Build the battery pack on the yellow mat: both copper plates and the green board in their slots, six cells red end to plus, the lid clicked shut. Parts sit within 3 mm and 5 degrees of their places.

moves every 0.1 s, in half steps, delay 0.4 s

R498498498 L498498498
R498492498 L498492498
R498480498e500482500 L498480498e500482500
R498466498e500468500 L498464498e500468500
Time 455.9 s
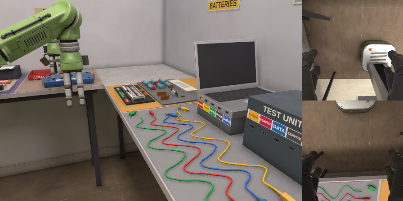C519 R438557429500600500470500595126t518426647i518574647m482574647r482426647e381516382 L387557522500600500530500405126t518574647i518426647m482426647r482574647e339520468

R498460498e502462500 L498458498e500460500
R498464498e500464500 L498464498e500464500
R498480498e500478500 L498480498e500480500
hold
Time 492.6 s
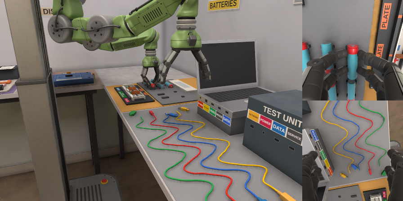C519 R528541428500600500401500488126t518426647i518574647m482574647r482426647e461503457 L500576556500600500405500468015t518515646i518485647m482485646r482515646e423520561

L426500434485500524500e484496496
L432502438485500524500e486500496
L447502454487500518500e490502498
L465502473492500512500
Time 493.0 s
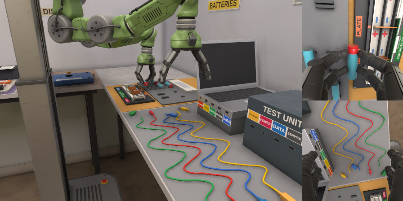C519 R528541428500600500401500488126t518426647i518574647m482574647r482426647e461503457 L488574545487599491406485468015t518515646i518485647m482485646r482515646e419517560

L482500487
hold
L498500500498500502500
hold
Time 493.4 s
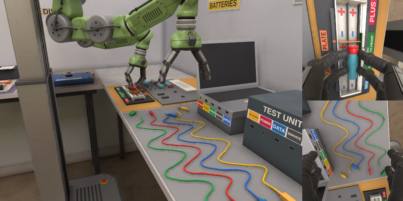C519 R528541428500600500401500488126t518426647i518574647m482574647r482426647e461503457 L476574534474595484409471470015t518515646i518485647m482485646r482515646e416517560

hold
L498500502500502498500
L496504502
L496508502
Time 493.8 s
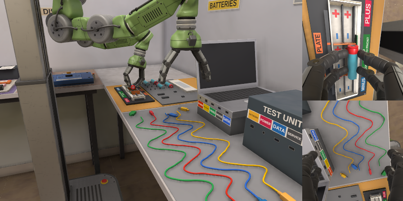C519 R528541428500600500401500488126t518426647i518574647m482574647r482426647e461503457 L475575534473595483410469470015t518515646i518485647m482485646r482515646e417516560

L498508502
L498504504
L496502506
L496504504504500502500
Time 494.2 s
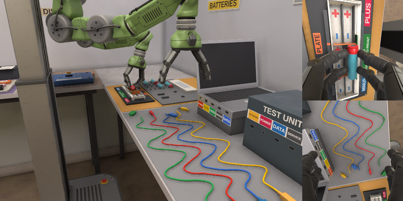C519 R528541428500600500401500488126t518426647i518574647m482574647r482426647e461503457 L475576534473595483409469471015t518515646i518485647m482485646r482515646e416517560

L498506500508500502500
L500508498510500502500
L498510498508500502500
L498506498
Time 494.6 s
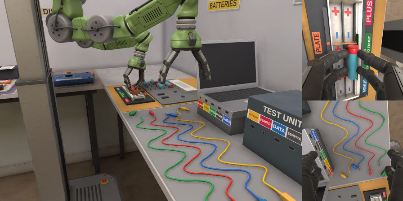C519 R528541428500600500401500488126t518426647i518574647m482574647r482426647e461503457 L475577535473595484409469471015t518515646i518485647m482485646r482515646e416517560

L498502500t500495498i500507497m500507497r500494498
L498500502500500500500t500498499i500502499m500502499r500498499
Lt500501500i500499500m500499500r500501500
Lt500501500i500499500m500499500r500501500
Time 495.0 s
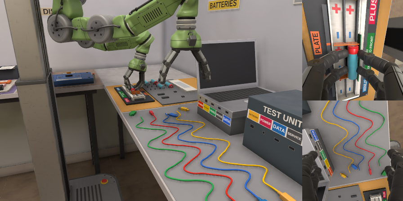C519 R528541428500600500401500488126t518426647i518574647m482574647r482426647e461503457 L475579534471595489410469469015t518515646i518485647m482485646r482515646e418518559

Lt500502500i500498500m500498500r500502500
Lt500503500i500498500m500498500r500502500
Lt500503500i500496500m500497500r500503500
Li500497500m500497500
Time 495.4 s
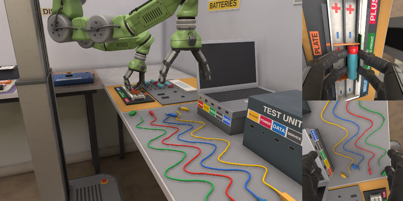C519 R528541428500600500401500488126t518426647i518574647m482574647r482426647e461503457 L475579534471595489410469469018t518517646i518483647m482483647r482517646e418518559

Lt500501500r500502500
hold
hold
L498492500
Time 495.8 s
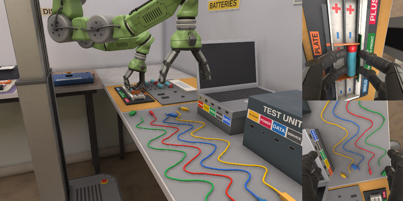C519 R528541428500600500401500488126t518426647i518574647m482574647r482426647e461503457 L475579534471595489410469469024t518520646i518480647m482480646r482519646e418518559

L498486502
L500478504
L502476512500500498500
L515482532502500494500
L528490555504500492500
L540496575504500488500
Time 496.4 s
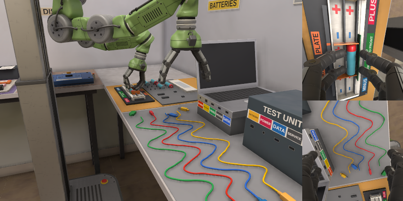C519 R528541428500600500401500488126t518426647i518574647m482574647r482426647e461503457 L475577534471595489410469469025t518520647i518479647m482480646r482520646e418516559

L547498587506500486500
Re500498500 L549500594506500484500e520524515
L549498594506500484500e520526517
L549498594508500484500
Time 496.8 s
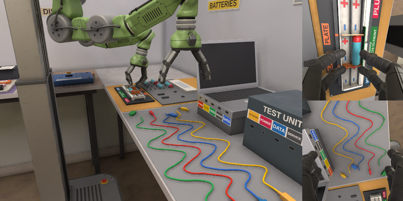C519 R528541428500600500401500488126t518426647i518574647m482574647r482426647e461503457 L480574543476597491409474469025t518520647i518479647m482480646r482520646e420516560

L549498594509500482500
L547504589507500482500
L546510583506500484500
L534514563506500488500
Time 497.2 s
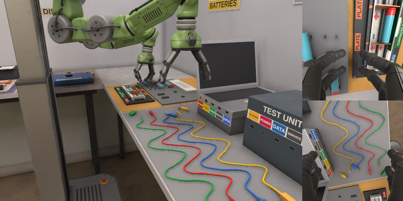C519 R528541428500600500401500488126t518426647i518574647m482574647r482426647e461504457 L492574563486599494407485468025t518520647i518479647m482480647r482520646e425521564

L521512541504500492500
L507506518
L500500506
L498500500
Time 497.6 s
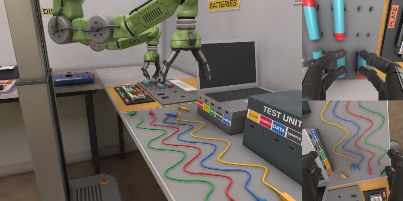C519 R528541428500600500401500488126t518426647i518574647m482574647r482426647e461504457 L503575581497600498406497467025t518520647i518479647m482480647r482520646e430524568

hold
Le498492500
L498506500500500498500
L498514500
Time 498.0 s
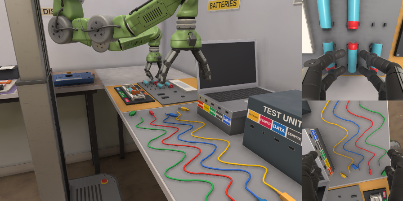C519 R528541428500600500401500488126t518426647i518574647m482574647r482426647e460504457 L505577585499600500406499467025t518520647i518479647m482480647r482520646e431524569

L498520500
L500520500
L498516502
L498510502
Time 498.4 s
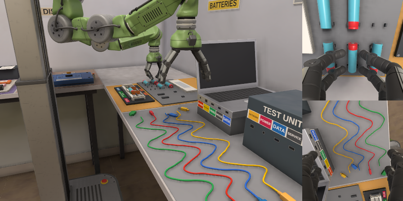C519 R528541428500600500401500488126t518426647i518574647m482574647r482426647e460503457 L505578585500600500406500467025t518520647i518479647m482480647r482520646e430524569

L496506500
hold
hold
Lt500497500i500503500m500503500r500498500
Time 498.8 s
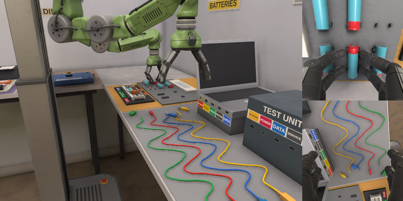C519 R528541428500600500401500488126t518426647i518574647m482574647r482426647e460503457 L505582585500600500406500467025t518520647i518479647m482480647r482520646e430525569

Lt500495500i500505500m500505500r500496500
Li500505500r500496500
Lt500495500i500505500m500505500r500496500
Lt500499500i500506500m500505500r500496500
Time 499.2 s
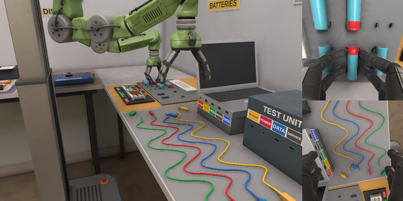C519 R528541428500600500401500488126t518426647i518574647m482574647r482426647e460503457 L505583585500600500406500467024t518519647i518480647m482480646r482520646e430526568

Li500503499m500501500r500499500
Lt500493497i500511495m500509496r500491496
Lt500486494i500519491m500517492r500482492
Lt500490496i500512495m500512495r500488495
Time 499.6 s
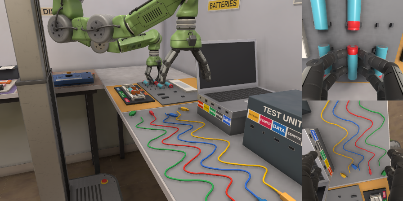C519 R528541428500600500401500488126t518426647i518574647m482574647r482426647e460503457 L505582585500600500406500467017t518516647i518483648m482484647r482517647e430526568

Lt500493497i500510496m500510496r500491496
Lr500491497
Li500511496
hold
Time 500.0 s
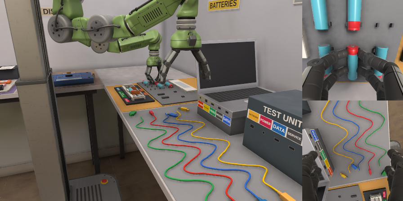C519 R528541428500600500401500488126t518426647i518574647m482574647r482426647e460503457 L505582585500600500406500467014t518515646i518485646m482485646r482515646e430526568

hold
L498490502
L498478500
L496464496
L492458488
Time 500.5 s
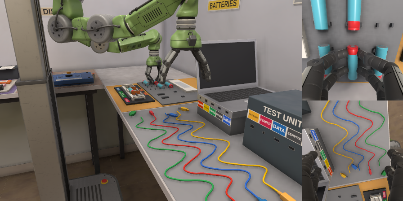C519 R528541428500600500401500488126t518426647i518574647m482574647r482426647e460503457 L505582585500600500406500467015t518515646i518484646m482485646r482516646e430526568

L481468463498500504500
L468486437494500508500
L457496413492500512500
L449498394490500514500
